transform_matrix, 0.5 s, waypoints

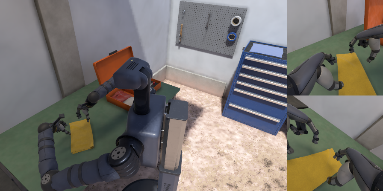R 509 -211 908, 0 12 -99, 94 -34 -4, 65, tips 15 7 124, 24 87 126, 6 87 125, -10 40 66, -22 39 59. L 568 -90 907, -33 -40 -86, -75 66 -2, 65, tips 15 -7 125, 24 -87 125, 7 -87 126, -10 -40 66, -21 -39 59. Base. Camera -98 662 1803, 17 -80 -58, -98 -21 1
right matrix: 0.339 0.941 0.002 0.509 0.934 -0.337 0.122 -0.211 0.115 -0.040 -0.993 0.908; gripper: 0.065; thumb: 0.015 0.007 0.124; index: 0.024 0.087 0.126; middle: 0.006 0.087 0.125; ring: -0.010 0.040 0.066; little: -0.022 0.039 0.059
left matrix: -0.576 -0.748 -0.329 0.568 -0.634 0.664 -0.396 -0.090 0.515 -0.020 -0.857 0.907; gripper: 0.065; thumb: 0.015 -0.007 0.125; index: 0.024 -0.087 0.125; middle: 0.007 -0.087 0.126; ring: -0.010 -0.040 0.066; little: -0.021 -0.039 0.059
base: 0.000 0.000 0.000

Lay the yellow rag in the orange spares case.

right matrix: 0.431 0.901 0.045 0.494 0.895 -0.434 0.107 -0.208 0.116 -0.006 -0.993 0.908; little: -0.021 0.039 0.059
left matrix: -0.663 -0.664 -0.345 0.573 -0.540 0.744 -0.394 -0.098 0.519 -0.075 -0.852 0.907; ring: -0.010 -0.041 0.066
